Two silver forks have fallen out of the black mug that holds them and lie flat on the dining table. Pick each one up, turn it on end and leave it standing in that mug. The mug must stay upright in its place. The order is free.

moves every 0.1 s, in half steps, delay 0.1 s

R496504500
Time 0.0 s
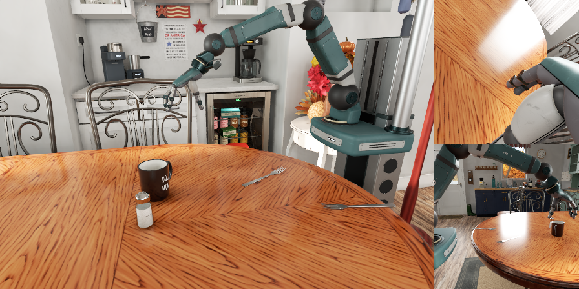C519 R471547488500600499402500481096t515488623i521606624m504606625e578474513

Rm500498500
Ri498500500m500481499
R498502500i496500500m500456485
Ri495500500m501445462
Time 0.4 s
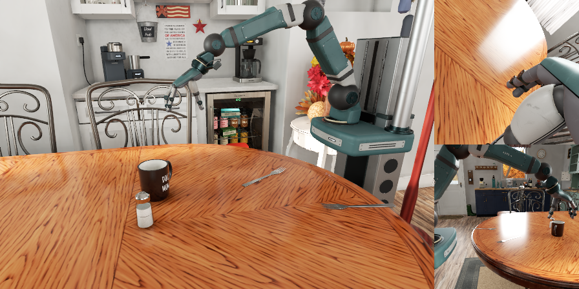C519 R471548488500600499402500481096t515488623i520606624m504594625e578474513

Rm502459456
Ri498500500
Rm501496487
Rm501498493
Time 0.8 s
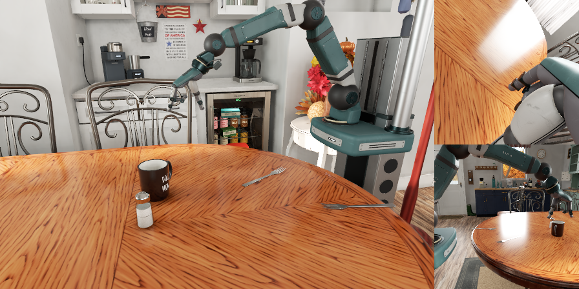C519 R471547488500600499402500481071t515488623i516604624m506544580e579473513

Rt500501500i499499500m500500495
R509510493500498502500t500511501i499489501
R532522483499496508500t500509501
R557536469497492514500t500508501
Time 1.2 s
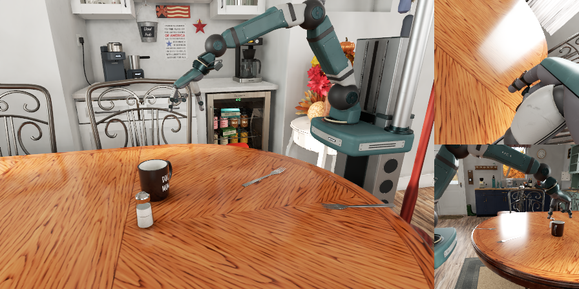C519 R472548487499600499402499481062t515494624i515598625m506544575e579473513

R576546456497488516500i500497501
R584550449497486516500t500508501i501492501m500500498
R587550445497484516500t500502500i500499500m501500500
R587550445495484516500
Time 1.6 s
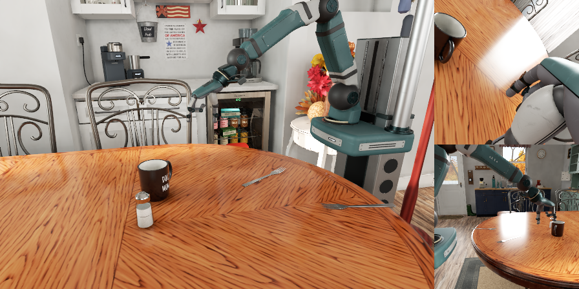C519 R488557478487599496405487473051t515501625i515590626m506544574e590468513

R587552445495482514500m500500501
R587552445495482512500
R585552443495480512500
R581556442493480513500
